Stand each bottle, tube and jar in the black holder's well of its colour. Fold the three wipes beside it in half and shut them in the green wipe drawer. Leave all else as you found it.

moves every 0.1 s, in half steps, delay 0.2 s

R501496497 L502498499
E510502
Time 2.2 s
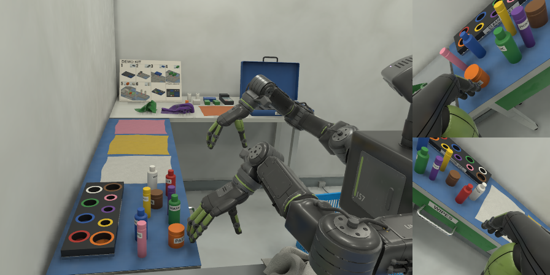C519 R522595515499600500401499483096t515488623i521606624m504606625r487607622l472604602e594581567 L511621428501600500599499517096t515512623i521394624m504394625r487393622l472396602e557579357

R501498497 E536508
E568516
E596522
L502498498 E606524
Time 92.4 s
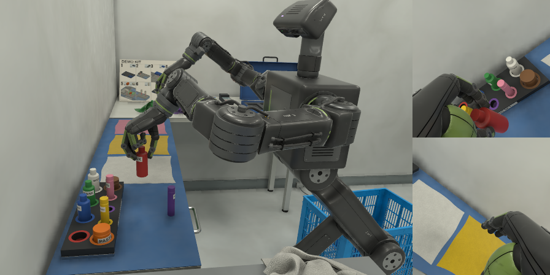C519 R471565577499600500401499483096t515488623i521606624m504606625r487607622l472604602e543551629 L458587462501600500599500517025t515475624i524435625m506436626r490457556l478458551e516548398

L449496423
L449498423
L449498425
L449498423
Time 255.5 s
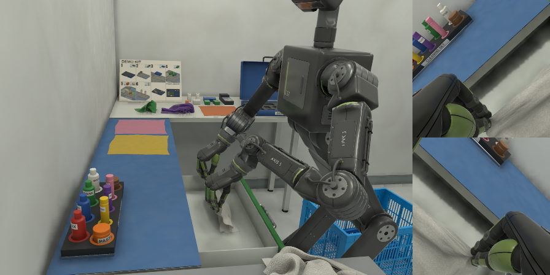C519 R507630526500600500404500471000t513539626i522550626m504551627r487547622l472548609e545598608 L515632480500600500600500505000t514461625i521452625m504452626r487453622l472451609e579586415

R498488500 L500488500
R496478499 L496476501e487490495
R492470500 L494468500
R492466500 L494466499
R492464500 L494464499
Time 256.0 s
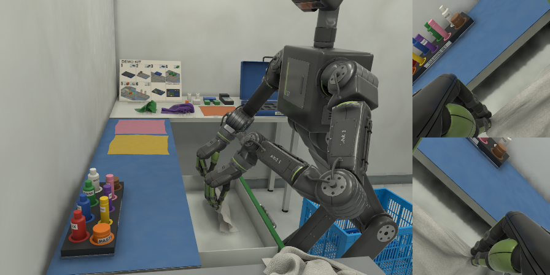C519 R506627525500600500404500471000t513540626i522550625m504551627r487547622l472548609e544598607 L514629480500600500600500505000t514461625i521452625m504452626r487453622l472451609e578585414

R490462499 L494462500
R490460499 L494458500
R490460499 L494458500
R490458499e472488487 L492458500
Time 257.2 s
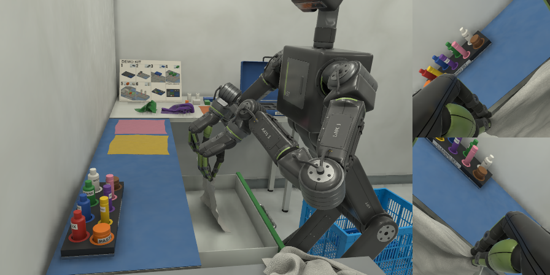C519 R499603524500600500404500471000t513540626i522550625m504551627r487547622l472548609e531592599 L508605479500600500600500505000t514461625i521452625m504452626r487453622l472451609e566578414

R492472500e485488488 L492472500
R492472500 L492472500
R494476500 L494474499
R494478499 L496478499
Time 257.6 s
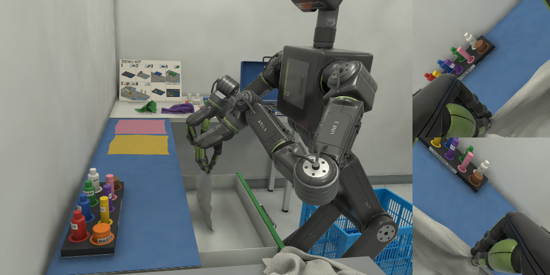C519 R496597524500600500404500471000t513540626i522550625m504551627r487547622l472548609e527590597 L505599478500600500600500504000t514461625i521452625m504452626r487453622l472451609e563576414

R496480499 L496480501
R496480501 L494480500
R496482501 L496484499
L500490500
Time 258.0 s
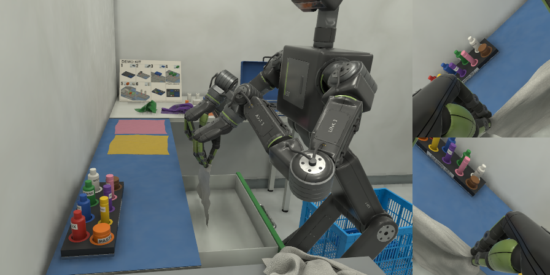C519 R495593523500600500404500471000t513540626i522550625m504551627r487547622l472548609e524588595 L504595478500600500600500505000t514461625i521452625m504452626r487453622l472451609e560574415

hold
hold
hold
R501498502
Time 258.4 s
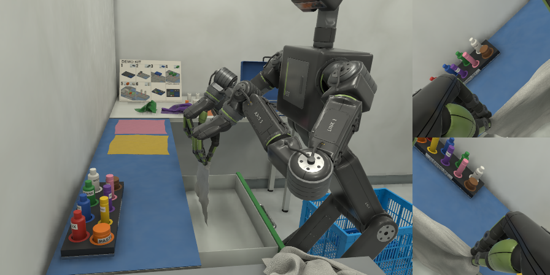C519 R494591523500600500404500471000t513540626i522550625m504551627r487547622l472548609e523587594 L503593478500600500600500505000t514461625i521452625m504452626r487453622l472451609e559574415

hold
hold
hold
hold
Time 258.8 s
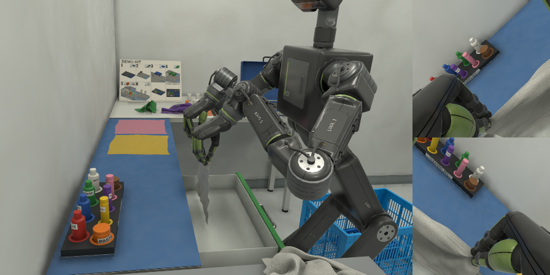C519 R494591523500600500404500471000t513540626i522550625m504551627r487547622l472548609e523587594 L503593478500600500600500504000t514461625i521452625m504452626r487453622l472451609e559574415

hold
hold
hold
hold
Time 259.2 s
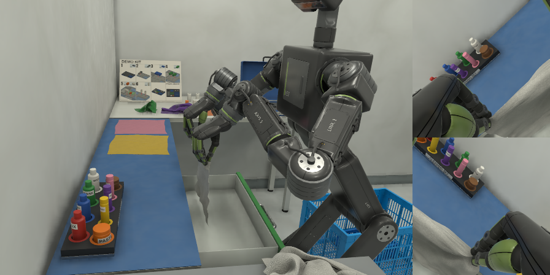C519 R494591523500600500404500471000t513540626i522550625m504551627r487547622l472548609e523587594 L503594478500600500600500504000t514461625i521452625m504452626r487453622l472451609e559574415

R496502501 L496500501
R490504499 L490504499
R486506498 L484506498
R484508498 L484508498
R490512499 L490510499
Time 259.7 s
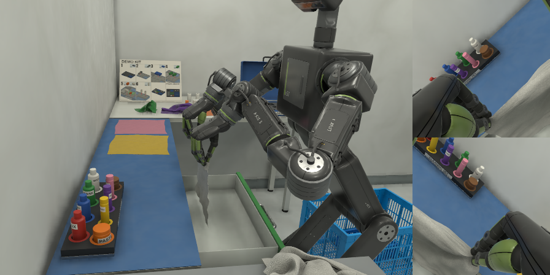C519 R493592523500600500404500471000t513540626i522550625m504551627r487547622l472548609e523587594 L502594478500600499600500504000t514461625i521452625m504452626r487453622l472451609e559574415

R500514502 L500512502
R512514503 L510514502
R519512505 L520512503
R522510504 L524512504e512502493
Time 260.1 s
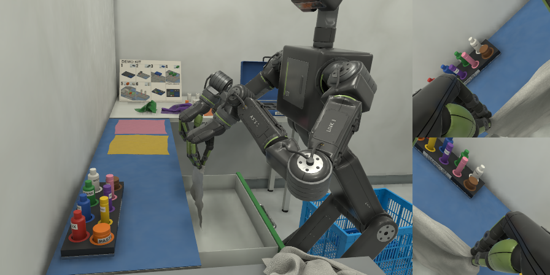C519 R491595523500600500404500471000t513540626i522550625m504551627r487547622l472548609e524587595 L500597477500600500600500504000t514461625i521452625m504452626r487453622l472451609e559575415

R524510504 L524512504
R524512504 L522512504
R521512505 L521512505
R521512505 L523512506
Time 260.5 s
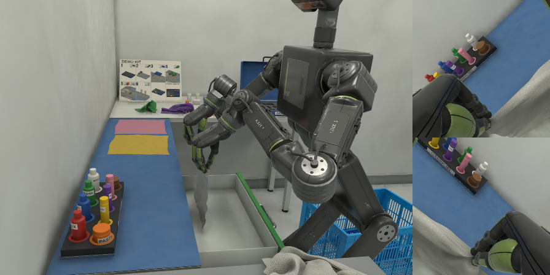C519 R495598523500600500404500471000t513540626i522550625m504551627r487547622l472548609e527589596 L504600478500600499600500505000t514461625i521452625m504452626r487453622l472451609e562575414

R521512505 L522512504
R521514505 L522514504
R522516504 L519514505
R520516503 L519516505
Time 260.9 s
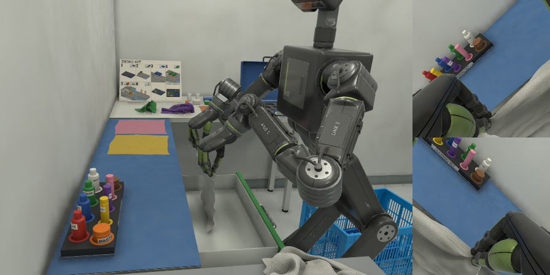C519 R499601524500600500404500471000t513540626i522550625m504551627r487547622l472548609e529591598 L508603479500600499600500505000t514461625i521452625m504452626r487453622l472451609e565577414

R519516505 L519516505
R517514504 L518514503
R517514504 L518514503
R516512504 L516512504
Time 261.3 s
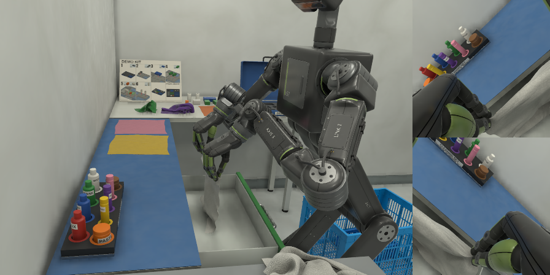C519 R503605525500600500404500471000t513540626i522550625m504551627r487547622l472548609e533593600 L512607480500600500600500505000t514461625i521452625m504452626r487453622l472451609e568579413

R514510503 L514512503
R510506502 L508506502
hold
hold
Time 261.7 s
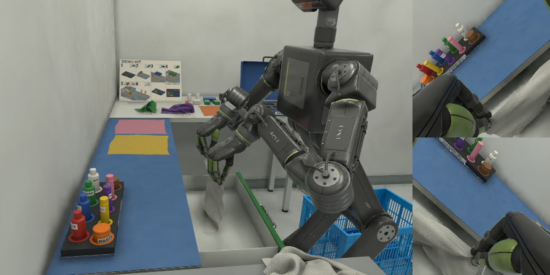C519 R506608525500600500404500471000t513540626i522550625m504551627r487547622l472548609e535595601 L515610480500600499600500505000t514461625i521452625m504452626r487453622l472451609e571580413

L502498500
hold
hold
hold
R508504502 L508504502
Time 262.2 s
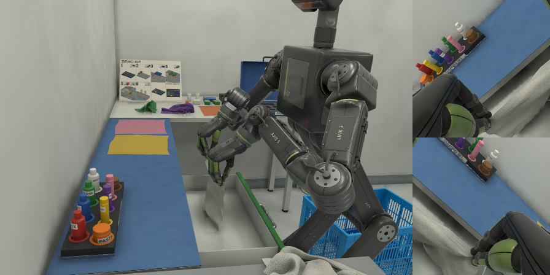C519 R507608526500600500404500471000t513540626i522550625m504551627r487547622l472548609e536595601 L516610480500600500600500505000t514461625i521452625m504452626r487453622l472451609e571580413

R514510503 L514510503
R517514504 L517514504
R519516505e510502511 L520516503
R522518504 L522516504
R519518505 L521516505
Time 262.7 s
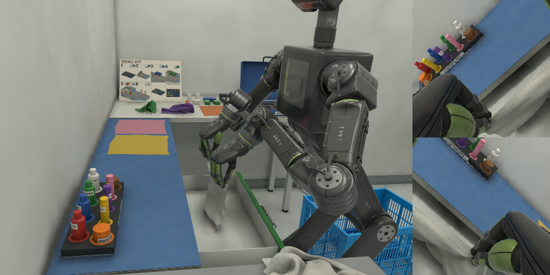C519 R509610526500600500404500471000t513540626i522550625m504551627r487547622l472548609e537596602 L518612480500600500600500505000t514461625i521452625m504452626r487453622l472451609e573581413

R521518505 L519516505
R521516505 L520518503
R520516503 L520518503
R520516503 L520518503
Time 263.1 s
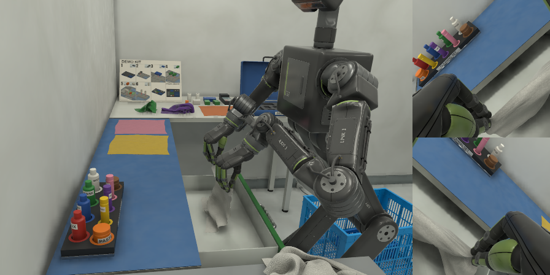C519 R513614527500600500404500471000t513540626i522550625m504551627r487547622l472548609e540597605 L522616481500600499600500505000t514461625i521452625m504452626r487453622l472451609e576583413

R521516505 L520516503
R519516505 L519516505
R519518505 L519514505e511500497
R517516504 L517514504
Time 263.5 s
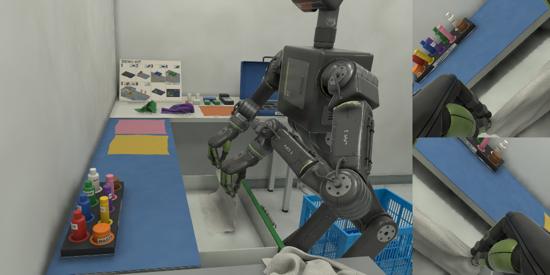C519 R517618527500600500404500471000t513540626i522550625m504551627r487547622l472548609e544598607 L526620482500600499600500505000t514461625i521452625m504452626r487453622l472451609e580584413

R516514502 L516514504
R514512502 L514514502
R514510503 L514510502
R512508503 L512508503
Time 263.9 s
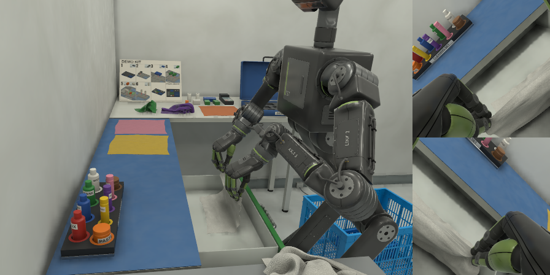C519 R521622528500600500404500471000t513540626i522550625m504551627r487547622l472548609e547599608 L530624483500600500600500505000t514461625i521452625m504452626r487453622l472451609e583584412

R508504502
L502502500
R500500502
hold
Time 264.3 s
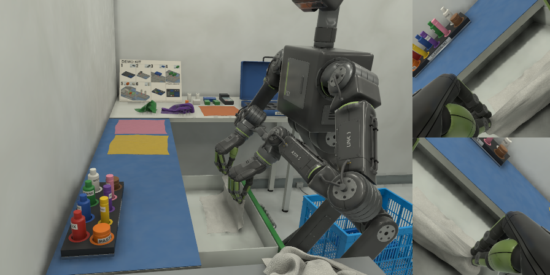C519 R523624528500600500404500471000t513540626i522550625m504551627r487547622l472548609e549600609 L532626483500600499600500505000t514461625i521452625m504452626r487453622l472451609e584585412

hold
hold
R500504502 L500504502
R500510502 L496510501
R499514504 L493516502
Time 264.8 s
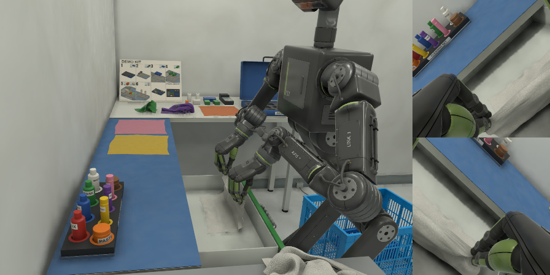C519 R523624528500600500404500471000t513540626i522550625m504551627r487547622l472548609e549599609 L532626483500600499600500505000t514461625i521452625m504452626r487453622l472451609e585585412

R497516503 L491518502
R495518503 L489518501
R491518502 L485516500
R487518501 L482514499
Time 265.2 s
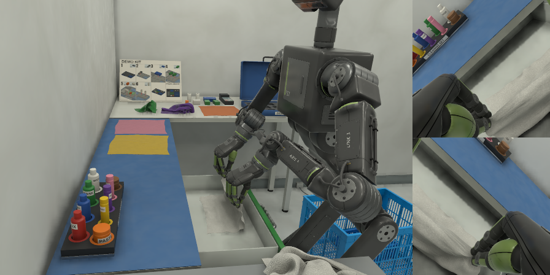C519 R522628529500600500404500471000t513540626i522550625m504551627r487547622l472548609e550599611 L530630483500600500600500505000t514461625i521452625m504452626r487453622l472451609e585586413

R485516500e491494504 L480514499
R483514502 L480514499
R483514502 L480514499
R485516500 L480514499
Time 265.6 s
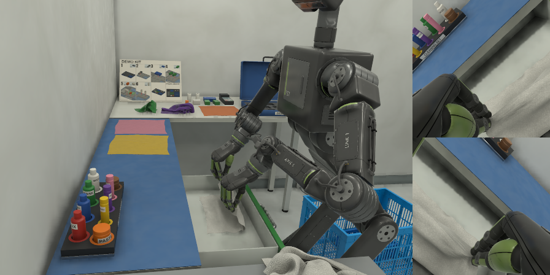C519 R519632529500600500404500471000t513540626i522550625m504551627r487547622l472548609e550599612 L526634483500600499600500505000t514461625i521452625m504452626r487453622l472451609e584586414

R485516500 L481514501
R484514500 L482514499
R483514502 L480512499
R484514500500500500500 L480512499
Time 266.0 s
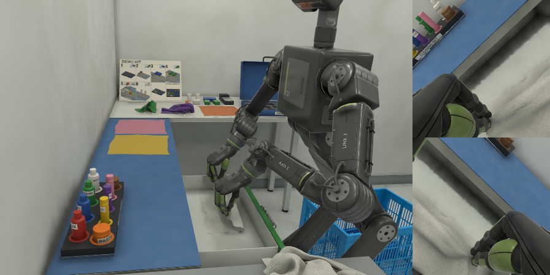C519 R516635529500600500404500471000t513540626i522550625m504551627r487547622l472548609e549598612 L522637483500600500600500505000t514461625i521452625m504452626r487453622l472451609e582587415

R484514500 L480514499e487498503
R484512500 L480512499
R484512500 L480512499
R485512500 L482512499
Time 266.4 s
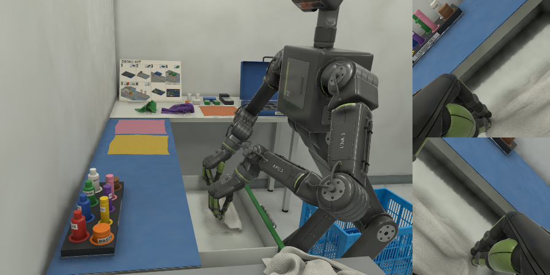C519 R512639528500600500404500471000t513540626i522550625m504551627r487547622l472548609e548598612 L517641482500600499600500505000t514461625i521452625m504452626r487453622l472451609e580588416

R485512500 L482510497
R488512499 L484510498
R492512500 L488512499
R496512501 L492512500
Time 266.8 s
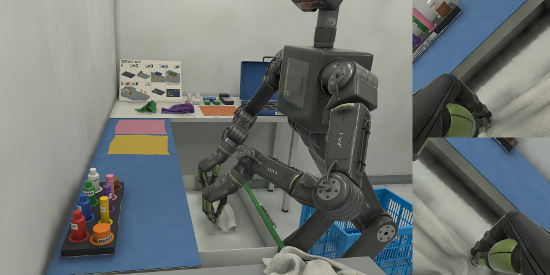C519 R508642528500600500404500471000t513540626i522550625m504551627r487547622l472548609e548598612 L512643482500600499600500505000t514461625i521452625m504452626r487453622l472451609e578588417

R498512501 L496512501
R502512500 L500512500
R502510500 L502512500
hold
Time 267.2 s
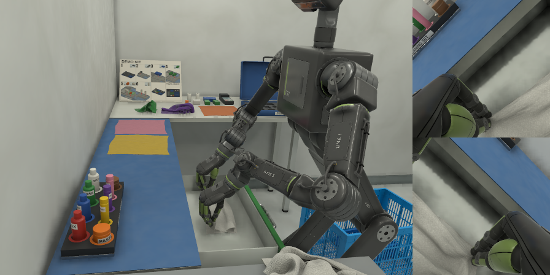C519 R507645528500600500404500471000t513540626i522550625m504551627r487547622l472548609e548598611 L511647482500600500600500505000t514461625i521452625m504452626r487453622l472451609e577589419

hold
hold
R496500501 L498500500
R492500500 L494500499
R490500499 L492500498
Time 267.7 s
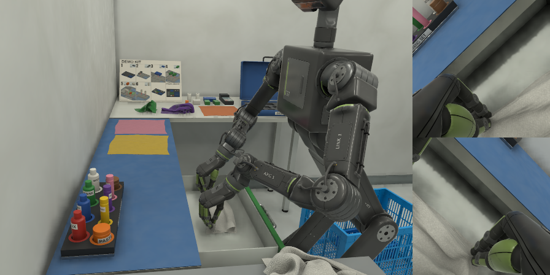C519 R507646528500600500404500471000t513540626i522550625m504551627r487547622l472548609e548598611 L511648482500600500600500505000t514461625i521452625m504452626r487453622l472451609e578589419

R488500499 L494500499
R488500499 L494500499
R490500499 L494500499
hold
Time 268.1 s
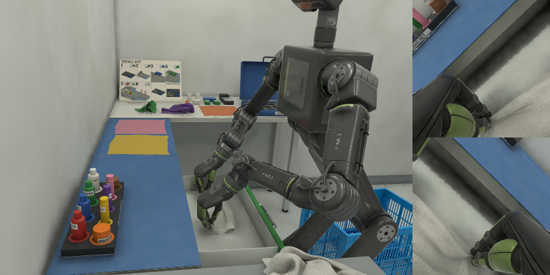C519 R504646528500600500404500471000t513540626i522550625m504551627r487547622l472548609e547598610 L509648482500600500600500505000t514461625i521452625m504452626r487453622l472451609e577589419

hold
hold
Rt502514496i499495498m500496498r500502500l500502500 Lt502491497i500504498m500501498r500498500l500498501
Rt502503498i499504500m500504499r499511501l499509501 Lt501499499i500495501m500493500r499490501l498492501
Rt501490499i499514501m500511500r499514500l499515501 Lt501509500i500485501m500485500r500486500l499483501
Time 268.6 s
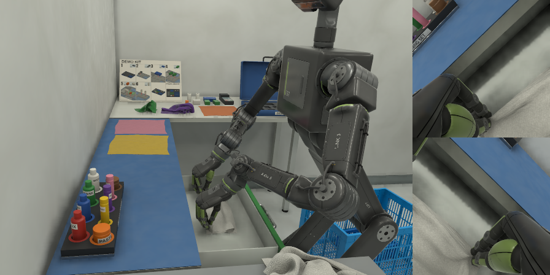C519 R503647527500600500404500471000t513540626i522550625m504551627r487547622l472548609e547598610 L508649481500600500600500505000t514461625i521452625m504452626r487453622l472451609e577589420

Rt502488498i500517500m500514499r500515500l500516500 Lt501512500i500482501m500483500r500485500l500483500
Rt501487499i500515499m500512500r501509499l501510499 Li500484500m500487500r501491499
Ri500508499m500507499r501508500l501506499 Li500492499r500492500l501494499
Rt500497500l501504500 Lr500495500
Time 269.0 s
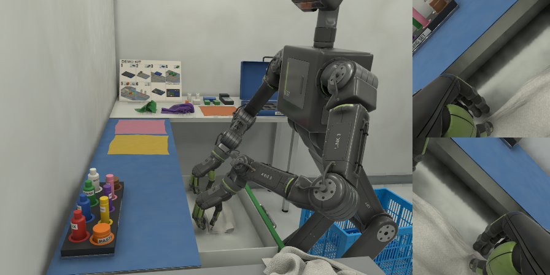C519 R503647528500600500404500471017t515531625i521563626m504563626r487562622l471564610e547598610 L508649481500600499600500505018t515470625i521438626m504437625r487438622l471434610e577589419

Rr500503500
Rl500502500 Ll501500500
hold
hold
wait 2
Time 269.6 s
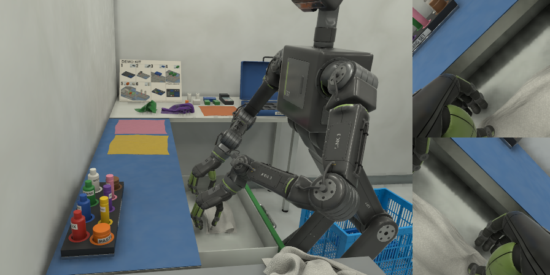C519 R503647527500600500404500471027t515526625i521568625m504568625r488568622l472570609e547598610 L508649481500600500600500505027t515474625i521433625m504433626r487432622l473430609e577589419

hold
R500494500 L502494500
R501486502 L502486500
R501476502 L502476499
R501470502e486492505 L504468499
R501464504 L505462495
R502458507 L508456494
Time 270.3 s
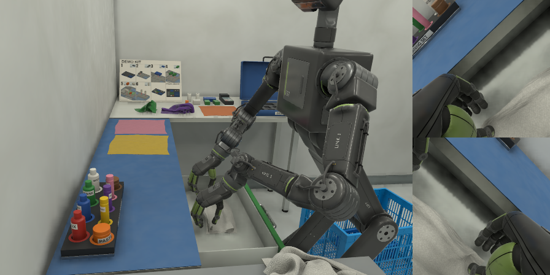C519 R503644528500600500404500471027t515526625i521568625m504568625r488568622l472570609e546598610 L508646481500600500600500505027t515474625i521433625m504433626r487432622l473430609e576589419

R503452513 L511452490e497478479
R503452519 L514452485e500474475
R503454521 L517454482
R503456521 L517456484
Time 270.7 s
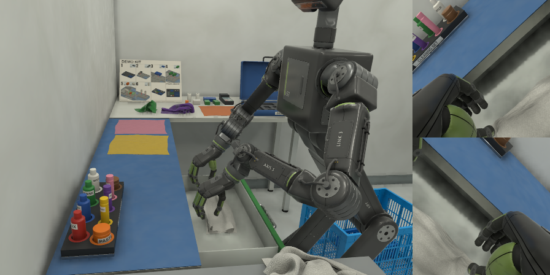C519 R503636529500600500404500471027t515526625i521568625m504568625r488568622l472570609e543595612 L510637480500600500600500505027t515474625i521433625m504433626r487432622l473430609e576586416

R503458519 L515458483
R503462519 L514464485
R504466517 L514466487
R502470515 L511470488
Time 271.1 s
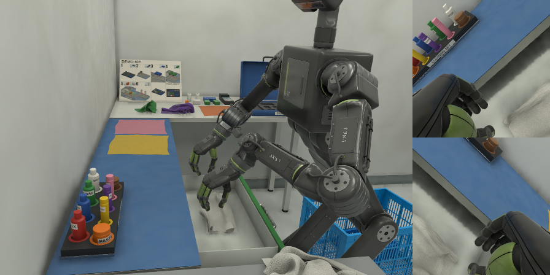C519 R503626534500600500404500471027t515526625i521568625m504568625r488568622l472570609e542592616 L513628476500600500600500505027t515474625i521433625m504433626r487432622l473430609e578581411

R502478509 L508478492
R503488505
hold
hold
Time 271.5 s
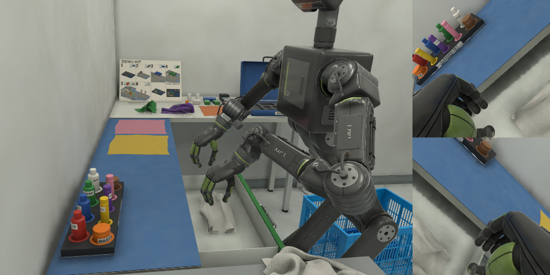C519 R504620537500600500404500471027t515526625i521568625m504568625r488568622l472570609e541590618 L515622473500600500600500505027t515474625i521433625m504433626r487432622l473430609e579577408

hold
B500498500
B500492500
B501483500
B502473500
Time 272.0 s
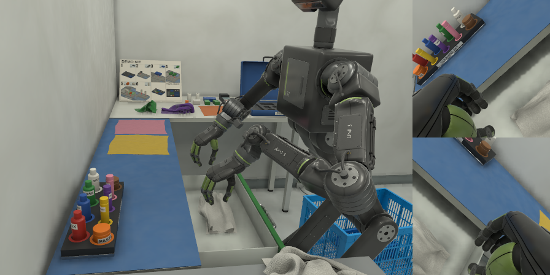C519 R504620537500600500404500471027t515526625i521568625m504568625r488568622l472570609e541590618 L515622473500600500600500505027t515474625i521433625m504433626r487432622l473430609e579577408

B502464500
B502456500
B502450500
B503445500
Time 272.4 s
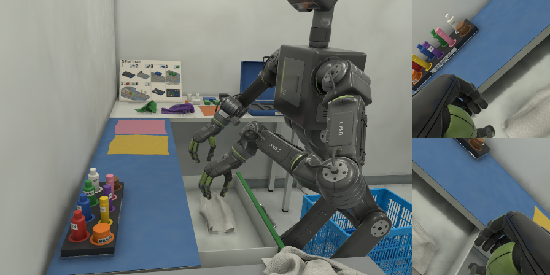C519 R501620547500600500404500471027t515526625i521568625m504568625r488568622l472570609e539590629 L513622483500600500600500505027t515474625i521433625m504433626r487432622l473430609e576578419

B503441500
B503437500
B503434500
B503434500
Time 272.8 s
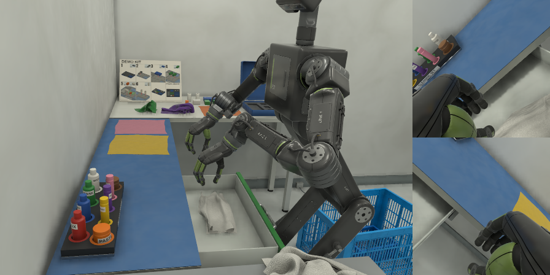C519 R496620570500600500404500471027t515526625i521568625m504568625r488568622l472570609e534590652 L508622506500600500600500505027t515474625i521433625m504433626r487432622l473430609e571577441

B503435500
B503436500
B503439500
B503444500
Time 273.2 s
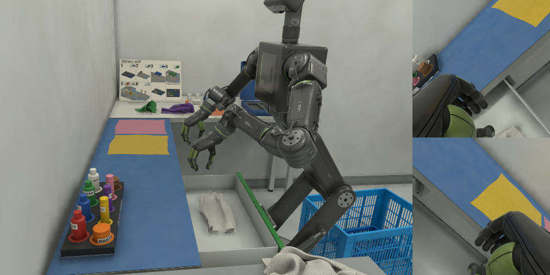C519 R490620598500600500404500471027t515526625i521568625m504568625r488568622l472570609e527590680 L501622535500600499600500505027t515474625i521433625m504433626r487432622l473430609e565577469

B503450500
B502456500
B502463500
B501472500
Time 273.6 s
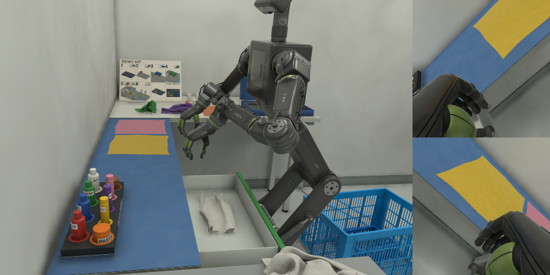C519 R485620623500600500404500471027t515526625i521568625m504568625r488568622l472570609e522590704 L496622559500600499600500505027t515474625i521433625m504433626r487432622l473430609e560577493

B501481500
B500490500
hold
hold
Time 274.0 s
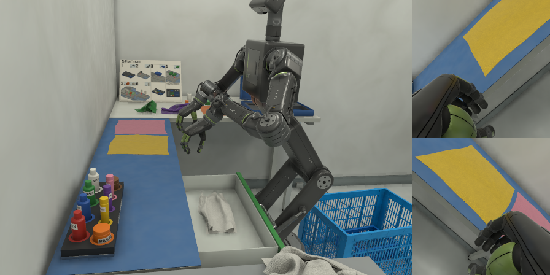C519 R482620636500600500404500471027t515526625i521568625m504568625r488568622l472570609e519590716 L493622572500600499600500505027t515474625i521433625m504433626r487432622l473430609e557577506

hold
hold
hold
R487496501t500497500i500503500m500503500r500503500l500503500 L486494507t500503500i500497500m500497500r500497500l500497500
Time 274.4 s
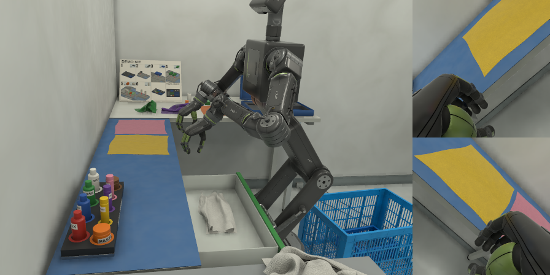C519 R482620635500600500404500471027t515526625i521568625m504568625r488568622l472570609e519590717 L493622572500600500600500505027t515474625i521433625m504433626r487432622l473430609e557577507

R474492497 L471492507
R462490494i500502500 L458490510l500497500
R456490495 L454488511
R448486495 L445486513
